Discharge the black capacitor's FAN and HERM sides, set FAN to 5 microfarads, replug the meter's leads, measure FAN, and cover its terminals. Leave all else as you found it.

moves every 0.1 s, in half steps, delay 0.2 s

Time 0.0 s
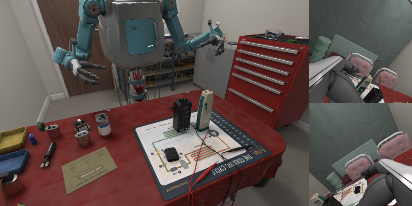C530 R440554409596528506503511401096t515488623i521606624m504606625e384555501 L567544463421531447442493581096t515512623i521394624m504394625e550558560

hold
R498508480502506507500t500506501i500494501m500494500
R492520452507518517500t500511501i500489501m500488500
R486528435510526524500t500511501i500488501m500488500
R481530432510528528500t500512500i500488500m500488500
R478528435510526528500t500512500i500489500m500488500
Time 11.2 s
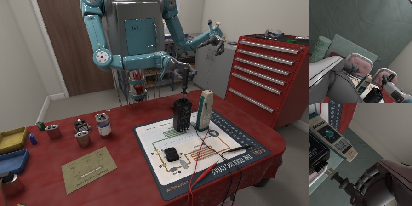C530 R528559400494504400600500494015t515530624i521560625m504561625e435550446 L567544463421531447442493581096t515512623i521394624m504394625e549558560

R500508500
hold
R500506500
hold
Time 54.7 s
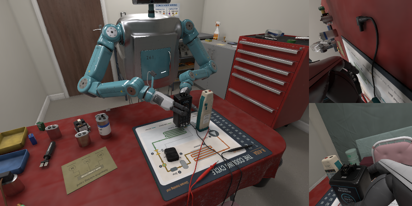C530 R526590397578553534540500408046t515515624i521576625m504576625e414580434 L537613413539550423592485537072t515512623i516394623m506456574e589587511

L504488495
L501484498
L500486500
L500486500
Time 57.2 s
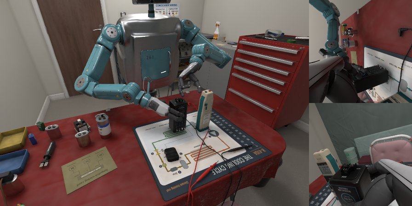C530 R521597395577554534540500408046t515515624i520576625m504576625e410579436 L539581416517572433598491515045t515496625i516415626m506456574e603565496

L516422469516504509500t500490500i500512500
R498500499499500502500 L515422458509496505500t500491500i500506500
L516422446505490504500t500491500i500505500
L517424438501486502500t500490500i500504500
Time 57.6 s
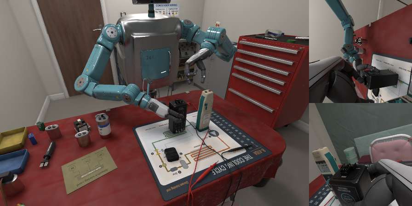C530 R520598395577554534540500408046t515515624i521576625m504576625e410579436 L543563411504584446600498505024t515482625i516431626m506456574e603550485

L516426434501484502500t500496499i500508498m500500499
L510448453500488500500t500500499i500501500m500501500
L504478480t500499500i500502500m500501500
Lt501488498i501509498m500500499
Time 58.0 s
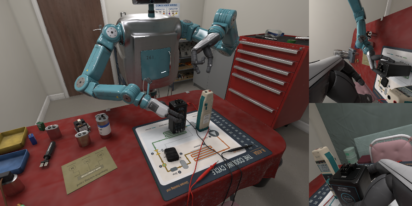C530 R520598395577554533540500408046t516515624i521576625m504576625e410579436 L546548399507585448599500513012t515473624i516435625m506456574e598542477

Rt502527494m501489497 Lt500501500i499499500m500500499
R500500500t502525495i499484497m501490497 L500500500t499500500m500499500
Rt501511499i500493499m500496499 Lm500500501
Rt500499500i500501500m499500500 Lt500500501
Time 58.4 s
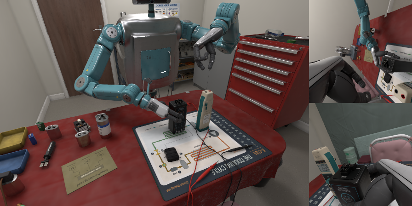C530 R520598395577554533540500408046t516515624i521576625m504576625e410579436 L546546397508585448599500515006t516470623i516440624m506457573e597539475

Rm499501500
Rt500499500i500502500m500502500
Rt500499500i500502500m500502500
Rt500497500i500504500m500504500
Rt500492500i500509500m500509500
Rt500488500i500514500m500514500
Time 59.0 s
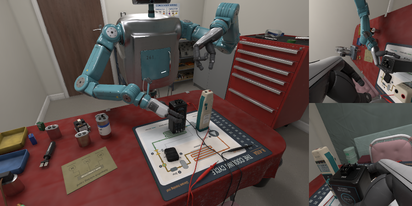C530 R520598395577554533540500408051t515512624i521578625m504578625e410579436 L546546397508585447599500515010t515471625i515436625m506457574e597539475

Rt500485500i500516500m500517500
Ri500512500m500513500
Ri500507500
hold
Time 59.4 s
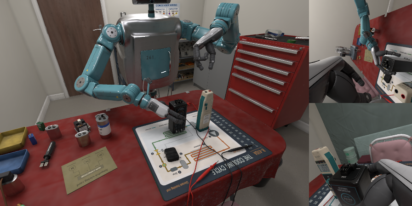C530 R520598395577554534540500408082t515498625i521595626m504595626e410579436 L546546397508585448599500515010t515471625i515436625m506457574e597539475

hold
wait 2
R498500499
R491494495
R480486490
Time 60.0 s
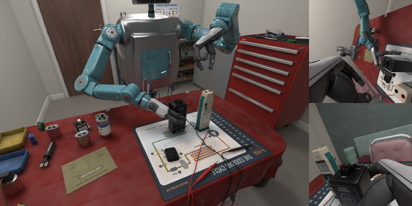C530 R520598395577554534540500408090t515494624i521599626m504599625e410579436 L546546397508585448599500515010t515471625i515436625m506457574e597539475

R467476486
R459470483
R452464479
R445460475
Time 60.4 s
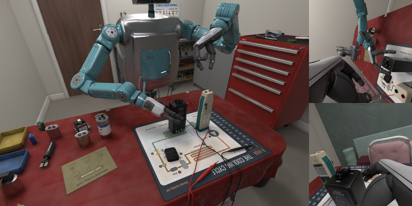C530 R514594392577554533540500408090t515494625i521599626m504599625e404575435 L546546397508585447599500515010t515471625i515436625m506457574e597539475

R438456471e450448493
R436454470
R454466480
R480486492
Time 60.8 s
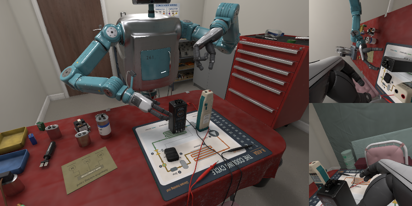C530 R502586387577554533540500408090t515494625i521599626m504599625e397567434 L546546397508585447599500515010t515471625i515436625m506457574e597539475

hold
hold
hold
Rm500498500
Rt500498500i498502500m500479496
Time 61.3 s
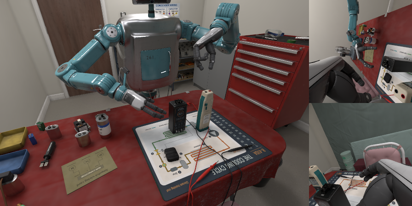C530 R498582385577554534540500408090t515494625i521599626m504599625e393563434 L546546397508585448599500515010t515471625i515436625m506457574e597539475

Rt500496499i496505499m501458481
Rt500495498i495505498m502451459
Rt500495499m502466455
Ri498502499
hold
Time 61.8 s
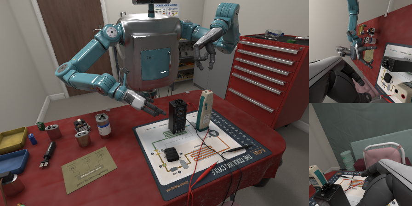C530 R498582385577554534540500408071t515490623i517603625m505551597e393563434 L546546397508585447599500515010t515471625i515436625m506457574e597539475

Rm500499496
Rm500500498
hold
hold
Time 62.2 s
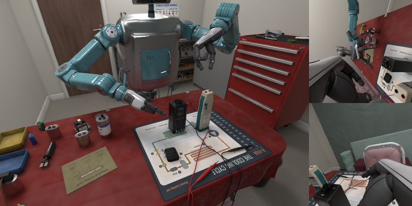C530 R498582385577554534540500408071t515487623i515603625m506544574e393563434 L546546397508585448599500515010t515471625i515436625m506457574e597539475

hold
Re497490497
Re491470489
R500500500e489456482
Re489454480
Re491456483
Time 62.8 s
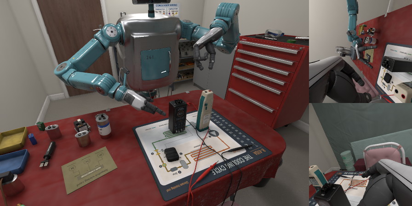C530 R498582385577554534540500408071t515487623i515603624m506544574e392560433 L546545397508585447599500515010t515471625i515436625m506457574e597539475

Re494460484
Re496462486
Re500464485
Re500466487
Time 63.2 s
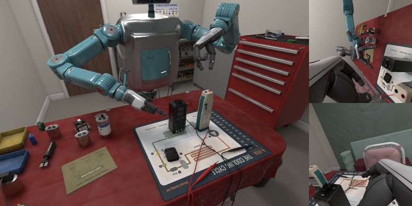C530 R498583385577554533540500408071t515487623i515603624m506544574e390549428 L546546397509585448599500515010t515471625i515436625m506457574e597539475

Re502468488
Re503470489
Re503470489
Re505472489
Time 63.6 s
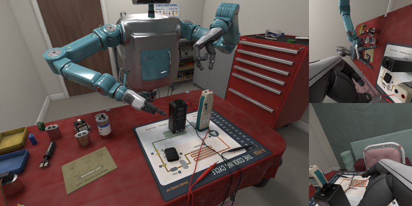C530 R498583385577554533540500408071t515487623i515603624m506544574e390542426 L546546397509585448599500515010t515471625i515436625m506457574e597539475

Re505474491
hold
hold
hold
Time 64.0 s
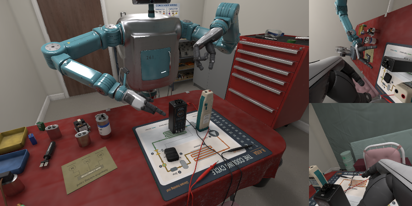C530 R498582385577554533540500408071t515487623i515603624m506544574e391537424 L546545397508585447599500515010t515471625i515436625m506457574e597539475

hold
R500500500
hold
R499500504496496501500t500509502i500495501
R497500518486488506500t500514502i500489501
R495500530476482511500t500516500i500488501
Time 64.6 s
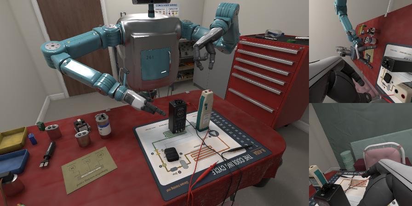C530 R498582385577555534541499409069t515489623i515602625m506544574e390537424 L546546397508585448599500515010t515471625i515436625m506457574e597539475

R494498534473480515500t500512496i500493499e493478502
R493500536472478517500t500509490i500493491
R493498536472478517500t501511484i500491486
R495498538473478515500t501509486i501490483
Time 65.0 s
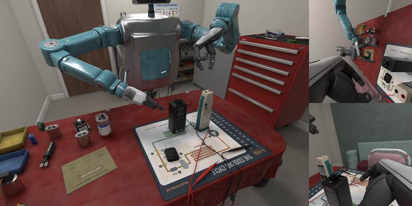C530 R497583392565569532554487417043t515507621i515588624m506544574e389534425 L546546397508585448599500515010t515471625i515436625m506457574e597539475

R495498538473478515500t501511491i501490489
R495500538473478515500t500511496i501490495
R495500536473478515500t501510499i501490499
R497500537473478515500t501509500i501492500
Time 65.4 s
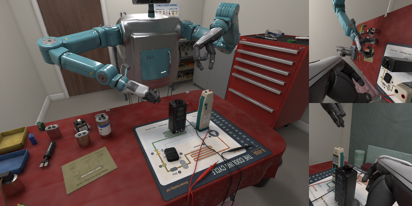C530 R495583399554580527567479429026t517518607i516576608m506544574e387532426 L546546397508585447599500515010t515471625i515436625m506457574e597539475

R500502535473478515500t501506500
R502504536473478515500t500501500i500499500
R504504535473478515500t500498498i501494498m500500499
R504506535473478515500t499497500i500497500m501500500
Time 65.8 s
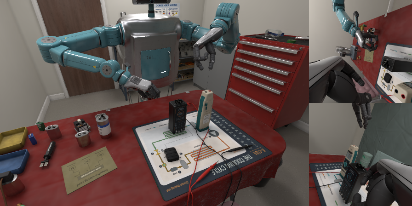C530 R494584407539591515581474448011t518529607i517567608m506543574e386532427 L546546397508585448599500515010t515471625i515436625m506457574e597539475

R507508533471478514500t500501500i500499500m500500501
R510510535473478515500t500505499i500496499m500500499
R516514538475474513500t500502500i500501500m499500500
R521518542478470510500t500502499i500497499
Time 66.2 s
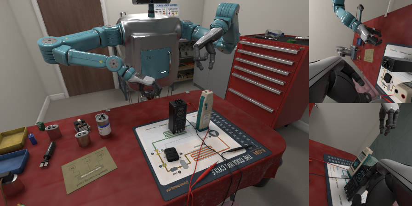C530 R495586413528596502590474465011t517527607i518564608m506543574e388532426 L546546397508585448599500515010t515471625i515436625m506457574e597539475

R527522544481468509500t500500501i499502501m500500501e538504472
R533524543483468509500i500501501
R538526539480468511500
R543530538480468511500
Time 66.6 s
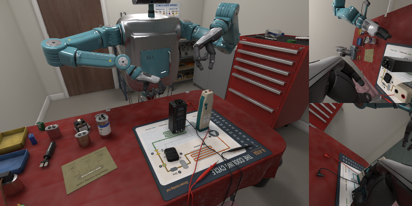C530 R499590421521597492597478490008t517530606i518563607m506543574e394533421 L546546397509585448599500515010t515471625i515436625m506457574e597539475

R545532539481468509500
R545532537481470509500
R545532537481470509500
R543530536481468509500
